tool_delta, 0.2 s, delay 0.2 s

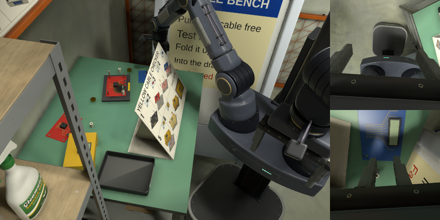R 5 903 1141, 0 100 0, -19 0 98, 28. L 252 477 300, 0 100 0, -75 0 66, 110. Base. Camera 987, 3 74 67, 100 -4 0

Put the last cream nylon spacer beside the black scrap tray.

R594534478500500485500 L500500500500500500500 B500500500
